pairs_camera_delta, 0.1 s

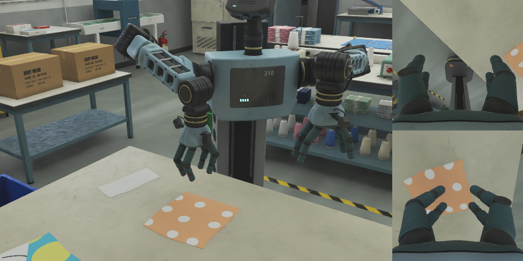R 1 107 1065, 1 93 38, 77 -25 59, 43, tips 19 -30 131, 19 30 131, -19 30 131, -19 -30 131. L 318 57 997, 2 93 37, -99 8 -14, 112, tips 19 66 131, 19 -66 131, -19 -66 131, -19 66 131. Camera 593, -2 -93 -37

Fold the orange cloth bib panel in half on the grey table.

R: position x=+19 y=+23 z=-1 rotation rx=-0.5 ry=-7.8 rz=-3.4 grip=+2 thumb thumb_x=+0 thumb_y=-1 thumb_z=+0 index index_x=+0 index_y=+0 index_z=+0 middle middle_x=+0 middle_y=+0 middle_z=+0 ring ring_x=+0 ring_y=+0 ring_z=+0 | L: position x=+0 y=+0 z=+0 rotation rx=+0.0 ry=+0.0 rz=+0.1
